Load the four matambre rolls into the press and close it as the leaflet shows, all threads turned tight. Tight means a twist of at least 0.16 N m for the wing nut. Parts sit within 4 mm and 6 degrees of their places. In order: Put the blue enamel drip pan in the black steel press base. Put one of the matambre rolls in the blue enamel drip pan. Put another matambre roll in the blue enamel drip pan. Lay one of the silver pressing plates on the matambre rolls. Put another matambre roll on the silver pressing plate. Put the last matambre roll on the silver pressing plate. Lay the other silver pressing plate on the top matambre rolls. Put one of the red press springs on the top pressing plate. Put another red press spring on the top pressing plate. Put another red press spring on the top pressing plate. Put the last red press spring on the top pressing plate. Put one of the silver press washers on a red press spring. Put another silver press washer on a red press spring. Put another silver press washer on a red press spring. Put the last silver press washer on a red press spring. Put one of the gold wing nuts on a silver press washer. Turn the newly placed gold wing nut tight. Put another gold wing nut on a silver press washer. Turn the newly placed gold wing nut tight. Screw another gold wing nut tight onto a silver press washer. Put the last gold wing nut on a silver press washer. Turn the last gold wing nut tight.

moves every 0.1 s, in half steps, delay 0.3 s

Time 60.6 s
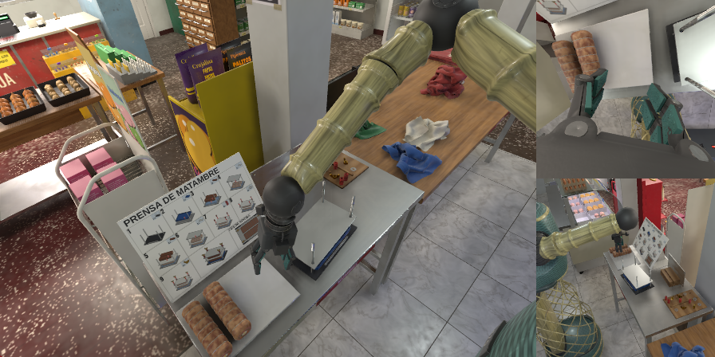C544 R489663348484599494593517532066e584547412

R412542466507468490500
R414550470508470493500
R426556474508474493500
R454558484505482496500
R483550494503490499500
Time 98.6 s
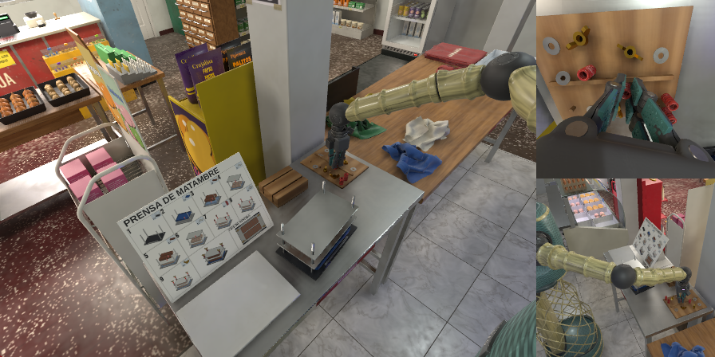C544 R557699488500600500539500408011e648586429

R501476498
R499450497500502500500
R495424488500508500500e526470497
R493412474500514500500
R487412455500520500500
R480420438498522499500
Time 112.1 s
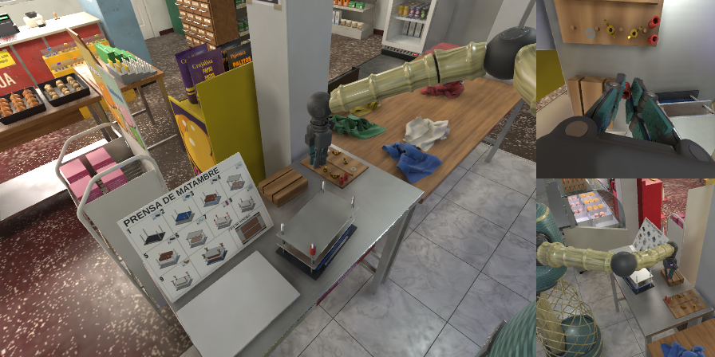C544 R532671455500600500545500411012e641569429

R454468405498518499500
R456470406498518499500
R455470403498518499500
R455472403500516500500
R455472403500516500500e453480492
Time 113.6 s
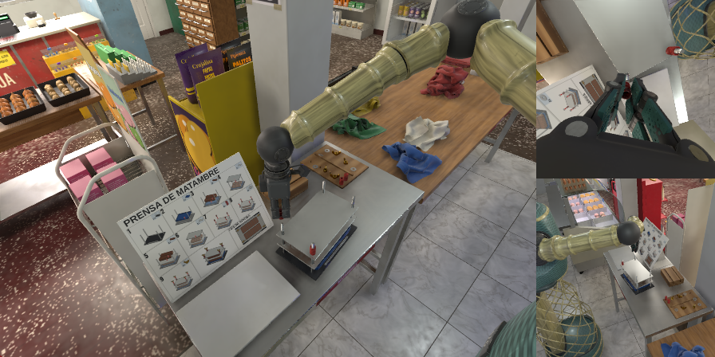C544 R500656385500600500505500400012e606555422

hold
hold
R501502498
R500504496
R500506496
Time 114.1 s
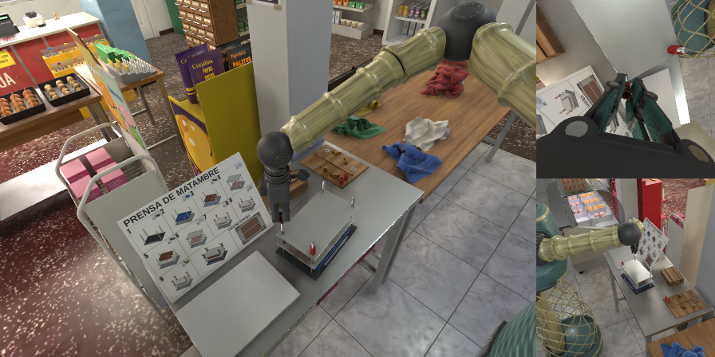C544 R500657385500600500504500400012e606555422

R499508497
R500510500
R500510500
R500512500
R500518500
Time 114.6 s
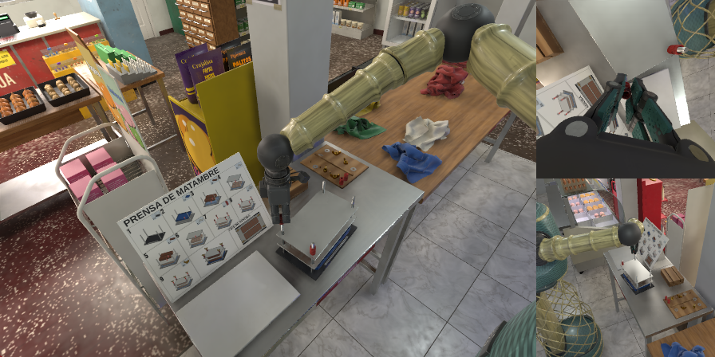C544 R500659384500600500504500400012e605556422

R498500499
R500500500
hold
hold
hold
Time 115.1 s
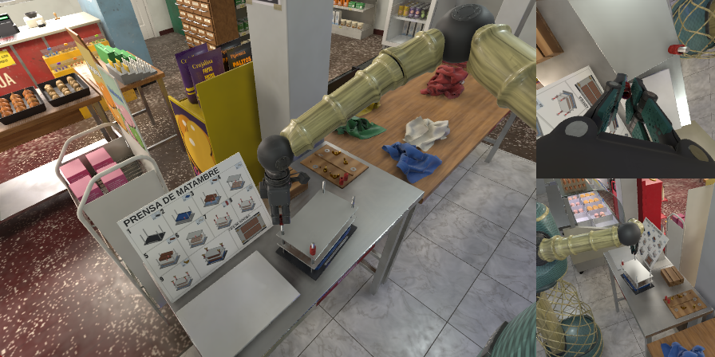C544 R500659384500600500504500400012e605556422

hold
R499502502
R500502504
hold
R500502500
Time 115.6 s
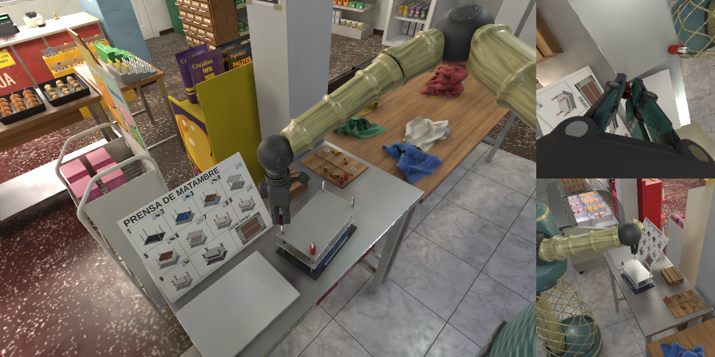C544 R500659384500600500504500400012e605556422

hold
hold
R498502499
R496502498
hold
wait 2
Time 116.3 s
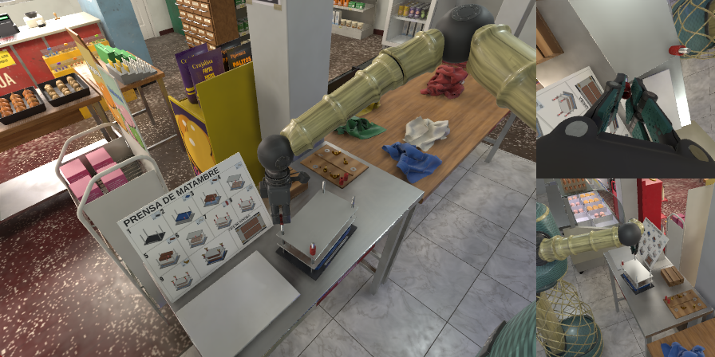C544 R500659385500600500504500400012e605556422

R499502497
R501502498
R503500499
hold
hold
hold
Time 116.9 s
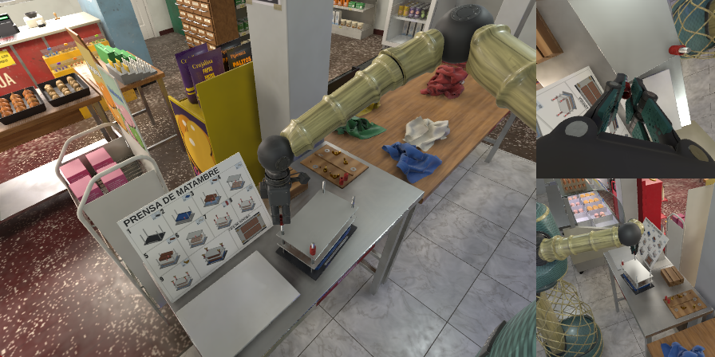C544 R500660385500600500504500400012e605556422

R498500499
R498504499
R500508500
R500510500
R500510500
R501510498
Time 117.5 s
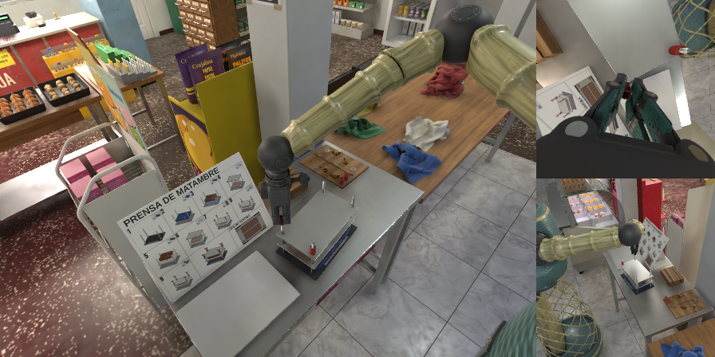C544 R500660385500600500504500400012e605556422

R501510498
R501512498
R499512497
R498510499
R500508500
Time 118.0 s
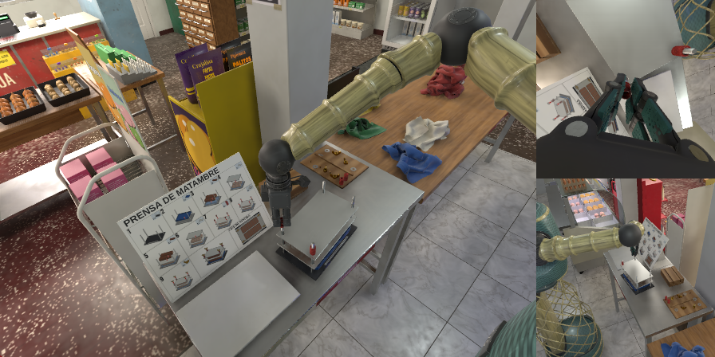C544 R501663385500600500504500400012e604558423

R501508498
R501510498
R498510499
R498510499
R500510500
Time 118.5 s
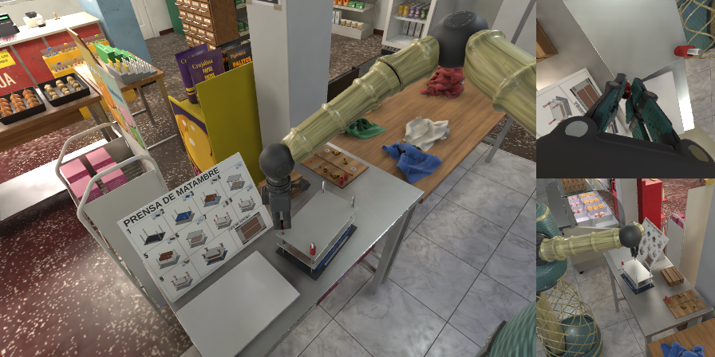C544 R501666384500600500504500400012e604559423

R500510500
R500508500
R501510498
R501510498
R500510500
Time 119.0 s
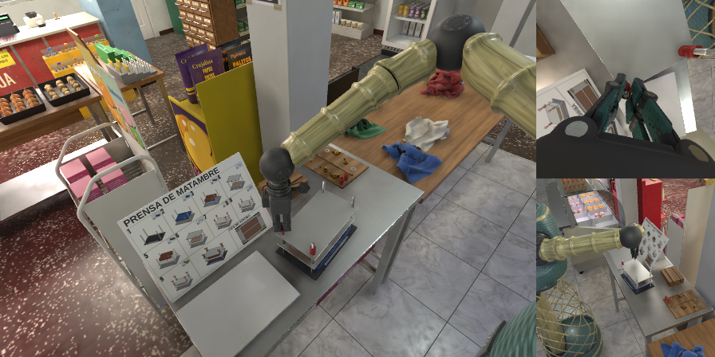C544 R500669385500600500504500400012e603561423

R500510500
R499510497
hold
R500500500
hold
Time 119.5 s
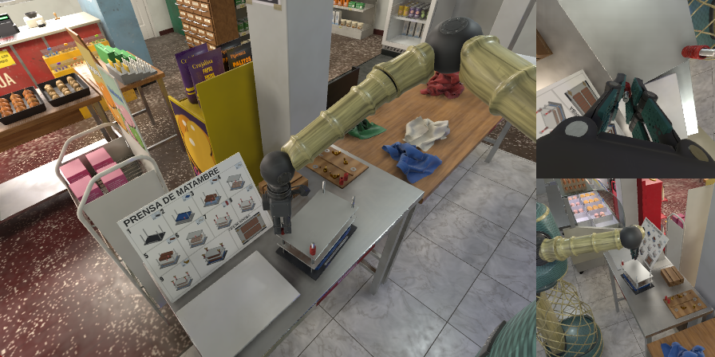C544 R500672384500600500504500400012e602562423

hold
hold
hold
R500500500500500500515
hold
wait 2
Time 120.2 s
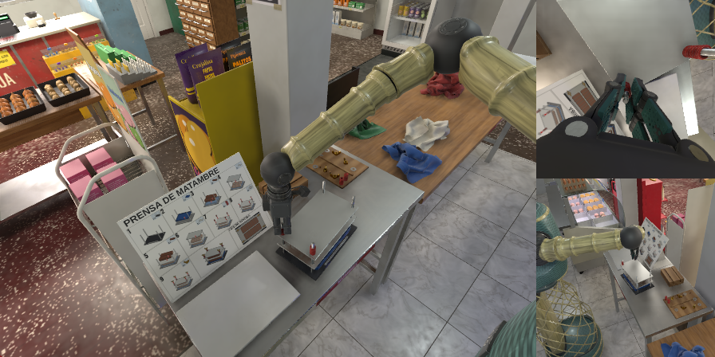C544 R500672384500600500504500400013e602562423

R498486499500498500500
R498462499
R506434505500496500500
R516412517500490500500
R528410537500486500500e557466507
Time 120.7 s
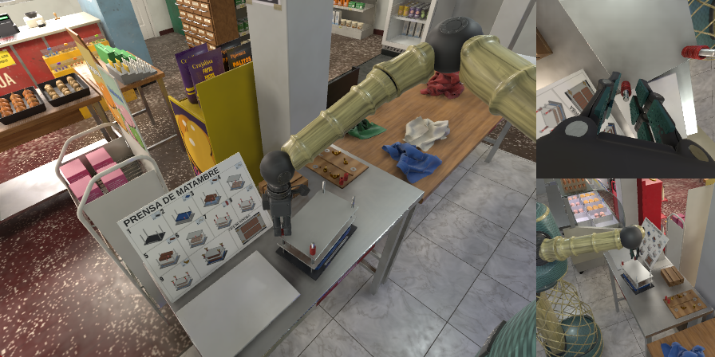C544 R500669385500600500505500400027e603560423

R543426558500484500500
R556452571498484499500
R564474582498482499500
R567494585501482498500
R567506585501482498500
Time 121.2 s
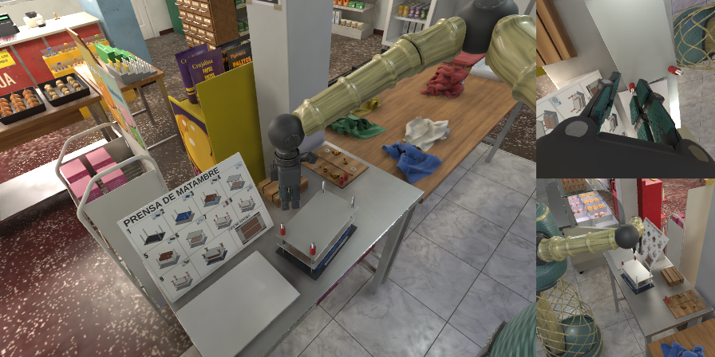C544 R510648397499600500518500402027e621552425

R565516585500480500500
R566522583500480500500e573528506
R565526585500480500500e570530504
R564528582502482501500e563526500
R565532580503482499500e559524499
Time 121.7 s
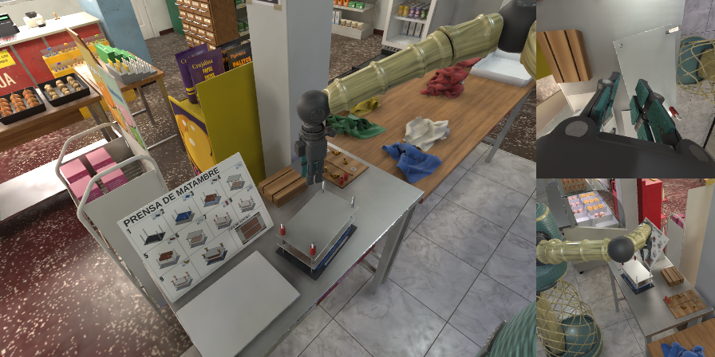C544 R528650421500600499536499407027e643556427

R565536580501480498500
R562538581500480500500
R559542577502482501500
R560548576502484501500
R558556572501484498500
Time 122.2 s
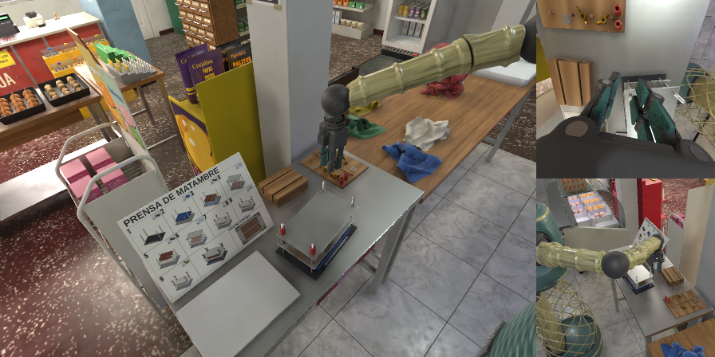C544 R546660444500600499553499415027e659563427

R551566564501484498500
R542578555502484501500
R530580538502488501500
R514568516e494532504
R501544503502496501500e492522503
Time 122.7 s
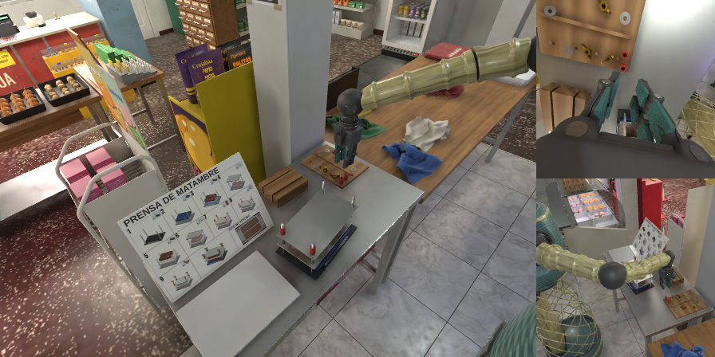C544 R561677463500600499565500424027e666572427

R497518496e495508502
Re500502500
hold
R501500498
hold
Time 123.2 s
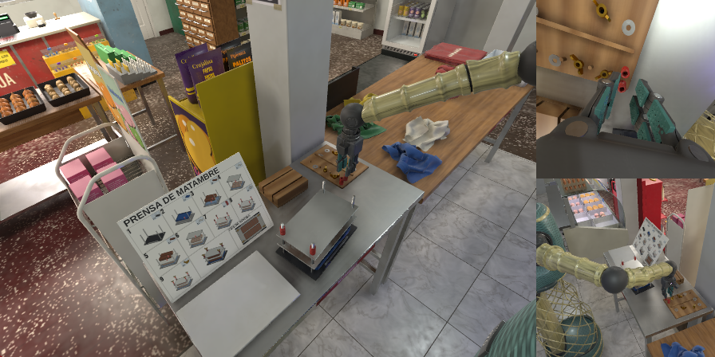C544 R563687465500600500568500427027e665576427

R498502499
R493512496
R488524494501502498500
R486534493
R486538493500500500500
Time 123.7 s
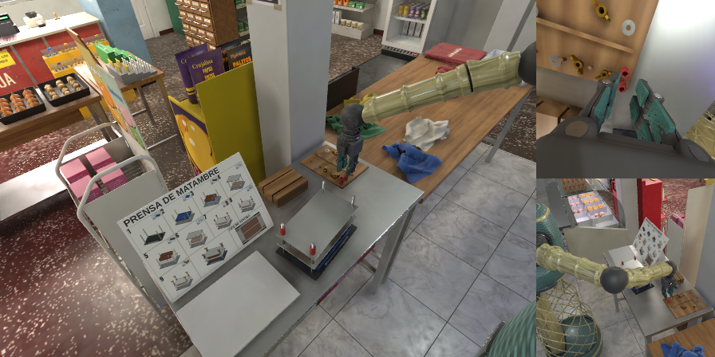C544 R563689465499600500568500427027e664577427

R494536495
R499530497
R498516499
hold
hold
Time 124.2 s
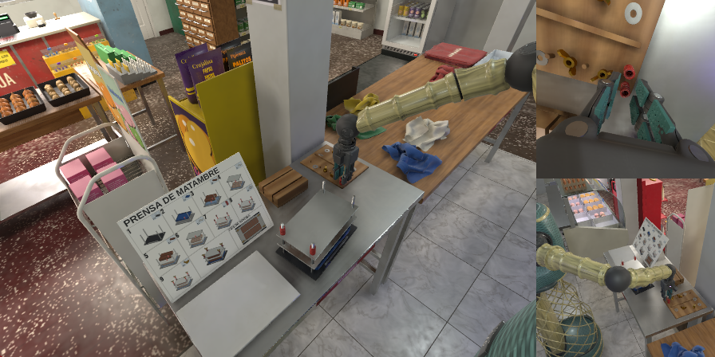C544 R560698464500600500568500426027e659581428

R501498498500500500472
hold
hold
hold
hold
hold
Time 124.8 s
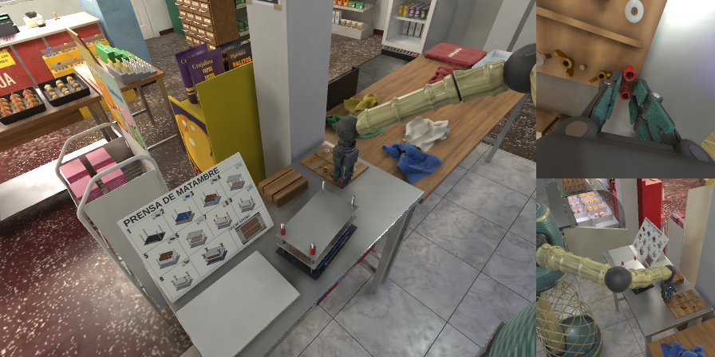C544 R560699464500600500568500426013e658581428

R498478499
R497454496
R498436481500508500500
R497430462500516500500
R495428444501522498500e530472493
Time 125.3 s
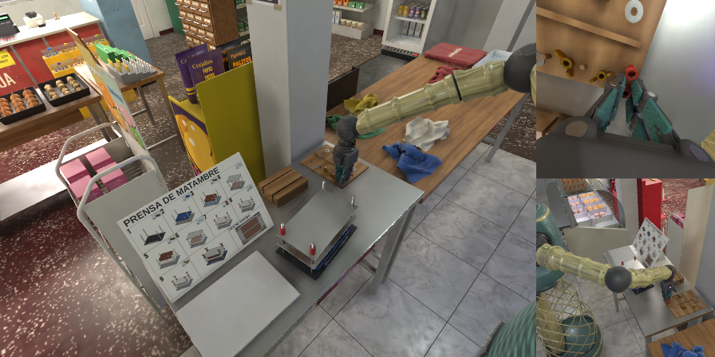C544 R560696464500600500568500426013e660579428

R496432428499526497500
R495436421498530499500
R494438419498532499500
R495438417498532499500
R495442417498532499500
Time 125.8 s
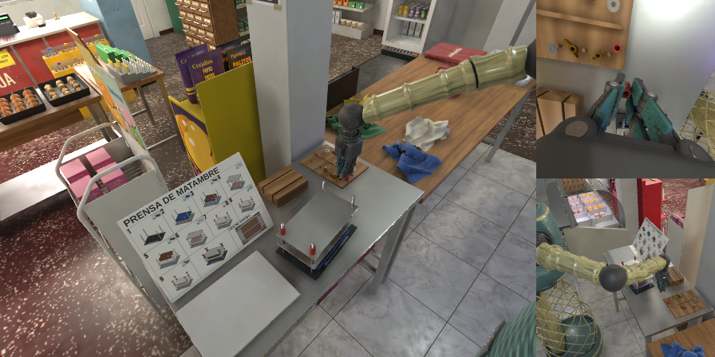C544 R560678450500600501553500415013e668570426

R493444416498532499500
R494446414498532499500
R495448412498530499500
R493454416498528499500
R495474430498520499500e494492499
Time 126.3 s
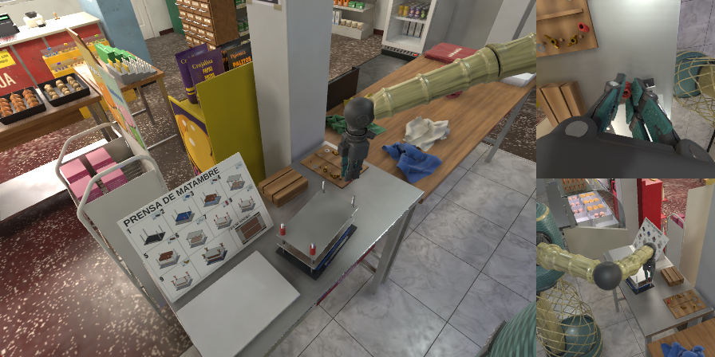C544 R558661428500600501525501403013e672563424

R497496449498514499500e495502502
R498516472
R497524492500502500500
R498516499
hold
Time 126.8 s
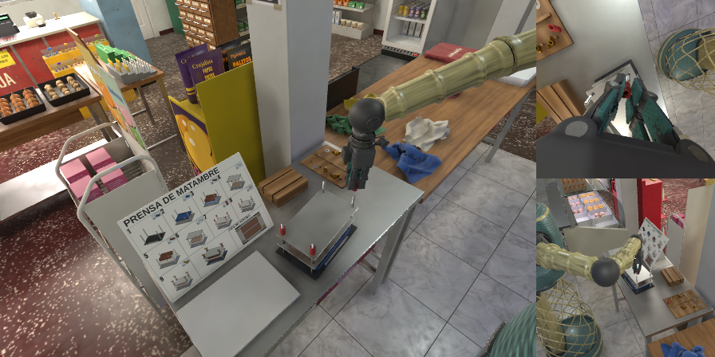C544 R557654410500600500505500400013e671561424

hold
R501500498
R502502501
R501504503
R501508503
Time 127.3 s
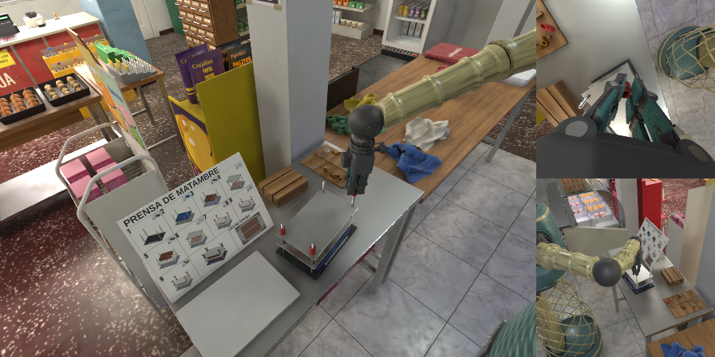C544 R557657409500600500505500400013e671561424

R500510500
R498510499
R498510499
R500510500
R501510498
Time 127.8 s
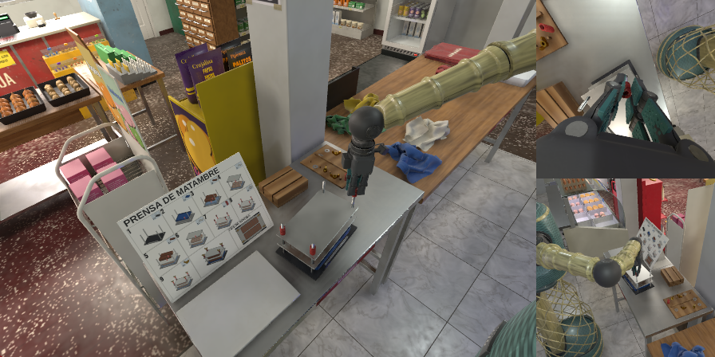C544 R558659410500600500505500400013e670562424

R501510498
R499508497
R498508499
R500510500
R501510498
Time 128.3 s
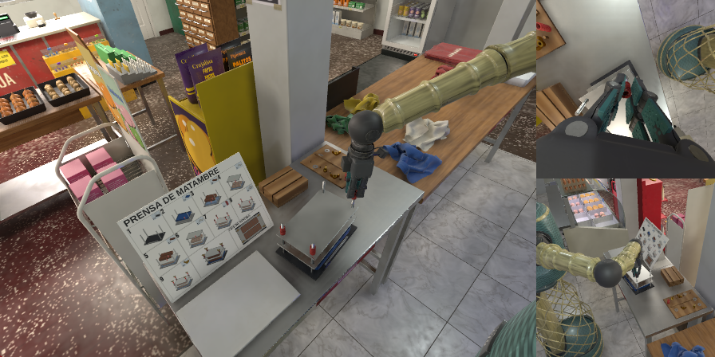C544 R558662410500600500505500400013e670563425

R499510497
R498510499
R498510499
R499510497
R501508498
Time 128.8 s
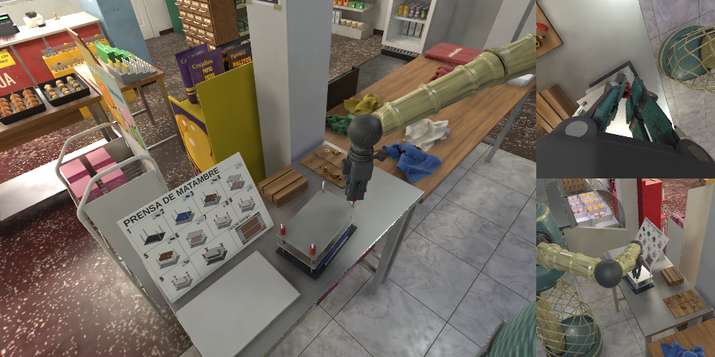C544 R558665410500600500505500400013e669564425

R500508500
R498510499
R499510497
R501510498
R500510500
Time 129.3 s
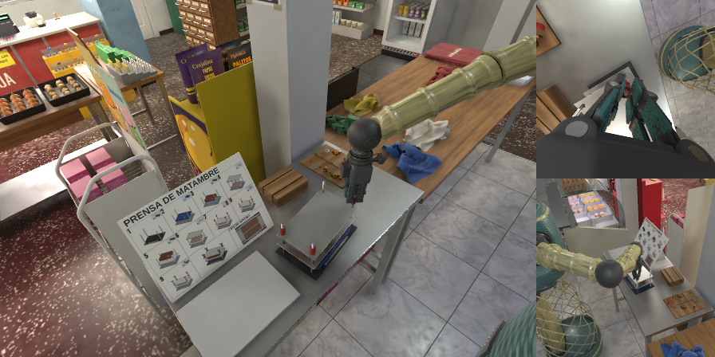C544 R558668410500600500505500400013e668565425

R498508499
R498508499
R500510500
hold
hold
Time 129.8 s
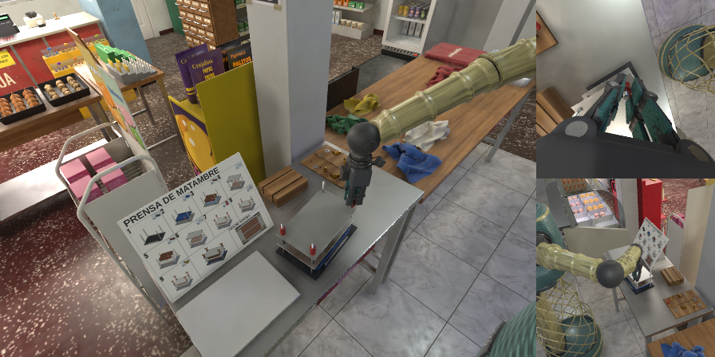C544 R558671410500600500505500400013e667566426

hold
R499500497500500500515
hold
hold
hold
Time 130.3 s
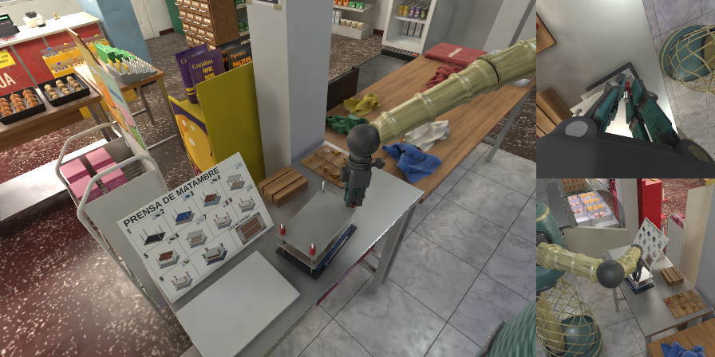C544 R558672410500600500505500400013e667566426

R500488500
R500468500500502500500e511494496
R500444504500504500500e519488494
R501422516500506500500
R506426537500510500500
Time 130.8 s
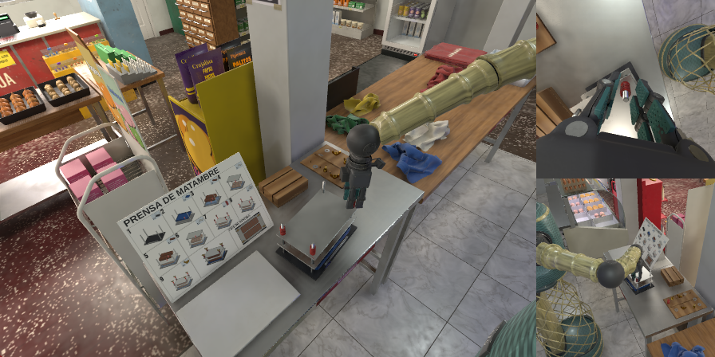C544 R558670410500600500505500400028e668566425

R511452562500512500500
R515484581500512500500
R518512592501512498500
R519532590501514498500
R516542587500514500500
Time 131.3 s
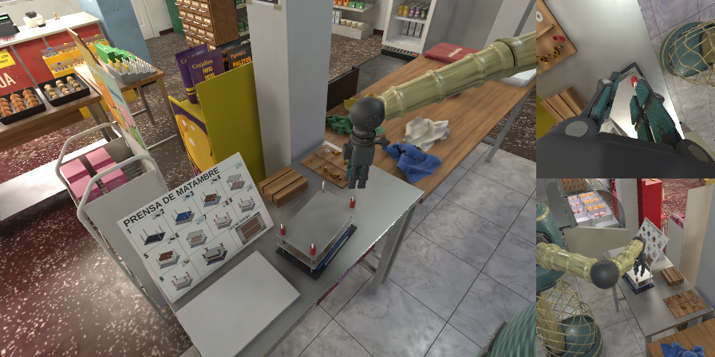C544 R560654421500600500496500400028e676562423

R517548585500514500500e495526504
R518552583503514499500e493526505
R516554582503514499500e490526506
R516556580502514501500e483522507
R516560575502512501500e480524508
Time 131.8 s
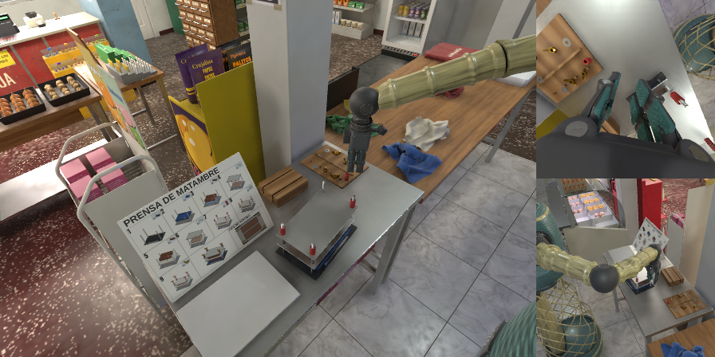C544 R565664445500600499483499401028e676567424

R514562570503510499500
R510562552503508499500
R504556527502506501500
R501538507
hold
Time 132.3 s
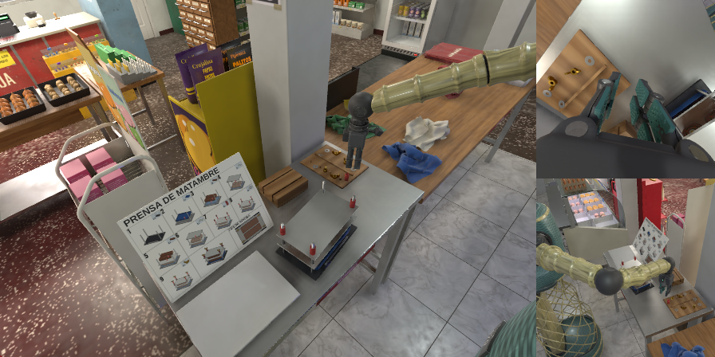C544 R569680466501600499472499404028e670574426

R499500497
hold
hold
R493512501
R486526502
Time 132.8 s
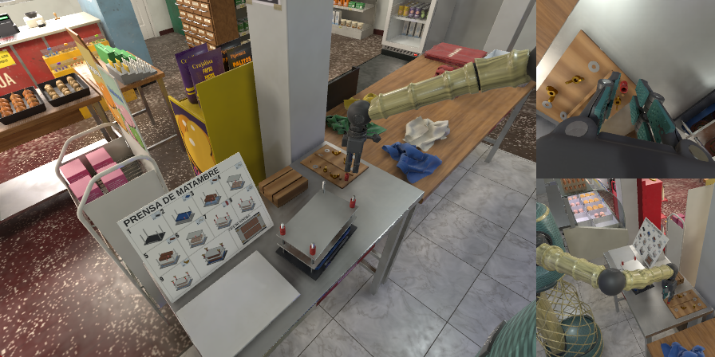C544 R570687468500600500470500405028e669576426

R481536502
R481540502
R490536502
R496530498
R501516498
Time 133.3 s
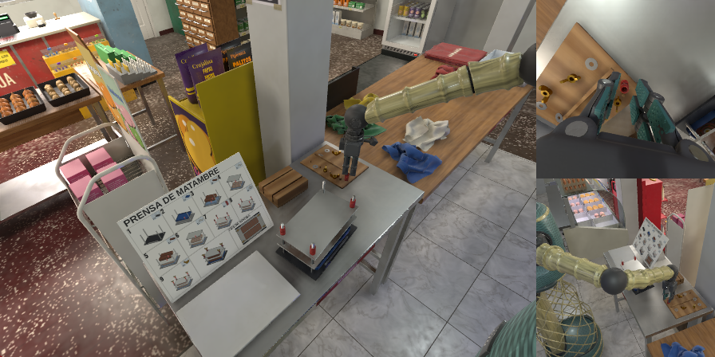C544 R566693469500600499470500405028e663579428

R501504498
hold
R498498499501500498472
hold
hold
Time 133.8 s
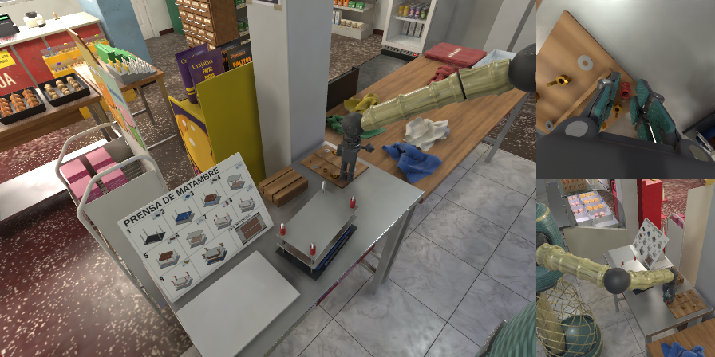C544 R566699469500600500470500405028e661580428

R501500498
hold
hold
hold
hold
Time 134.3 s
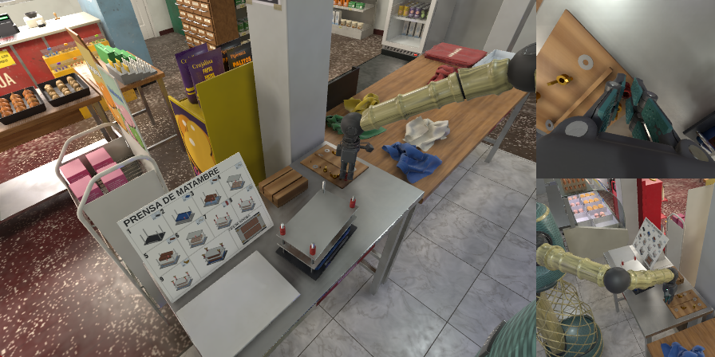C544 R566699469501600500470500405012e661580428

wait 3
R499476497
R498450495
R485430481500508500500
R471422460500516500500e513470496
R460420446500520500500
R454424436500524500500
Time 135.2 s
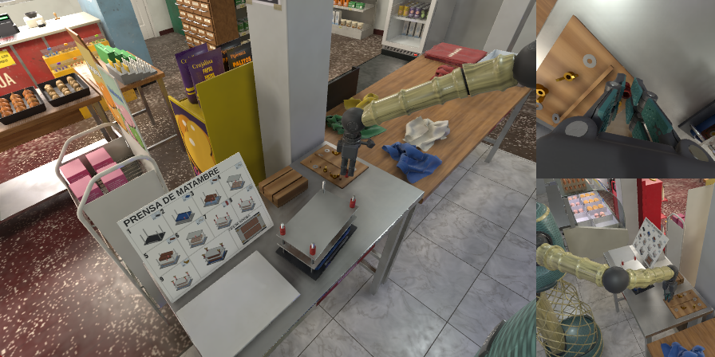C544 R565690468500600500468500405012e663576427

R449428432498528499500
R448432431498528499500
R447432428498528499500
R448434426500526500500
R446438425500526500500
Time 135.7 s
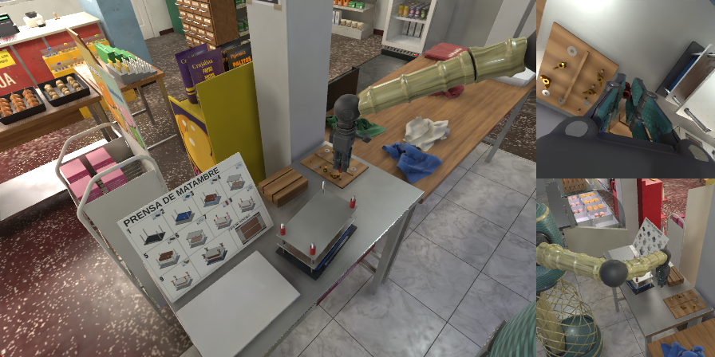C544 R552669451500600500447500415012e662566427

R447444428498524499500e464472500
R454464436498518499500e466482501
R466486451500512500500e472492502
R480510474500508500500
R493524492
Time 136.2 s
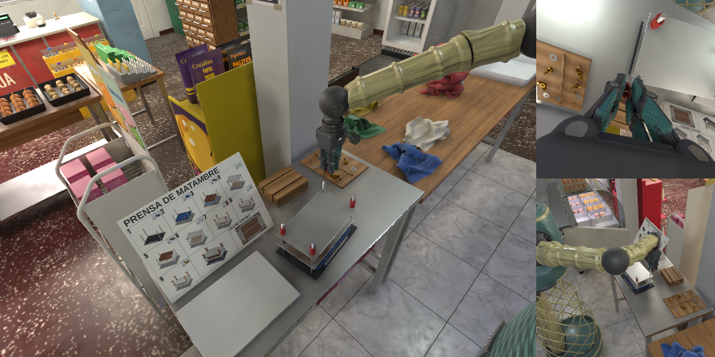C544 R539654431500600500429501430012e653558427

R501518498
R501506498
hold
hold
hold
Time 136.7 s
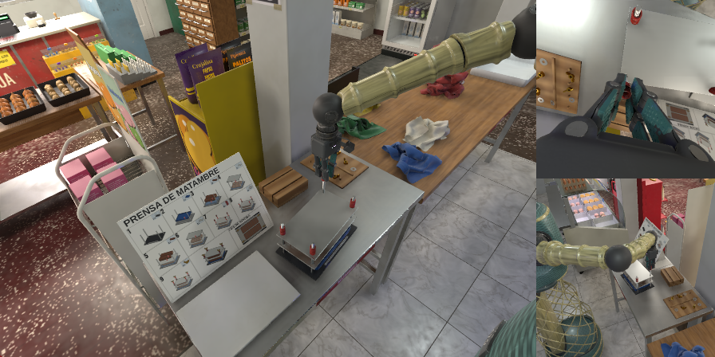C544 R536658428500600500426500432012e650559427

R500500500
R502502501
R502504501
R501506498
R499508497
